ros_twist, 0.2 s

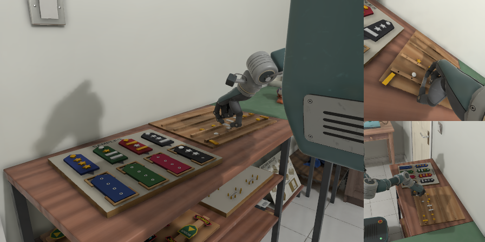R 481 -279 889, -1 1 -100, 99 -10 -1, 17, tips 17 24 107, 17 68 108, 6 44 65, -9 41 58, -21 39 53. Base. Camera -37 399 1175, 70 -65 -30, -68 -73 -1

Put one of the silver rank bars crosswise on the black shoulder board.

twist: {linear: {x: -0.033, y: 0.088, z: 0.013}, angular: {x: -0.04, y: 0.01, z: -0.67}}
gripper: {position: 0.002}
thumb: {thumb_x: 0.000, thumb_y: 0.000, thumb_z: 0.000}
index: {index_x: 0.000, index_y: 0.000, index_z: 0.000}
middle: {middle_x: -0.002, middle_y: 0.005, middle_z: -0.004}
ring: {ring_x: -0.005, ring_y: 0.004, ring_z: -0.004}
little: {little_x: 0.000, little_y: 0.000, little_z: 0.000}
cmd_vel: {linear: {x: 0.000, y: 0.000}, angular: {z: 0.00}}
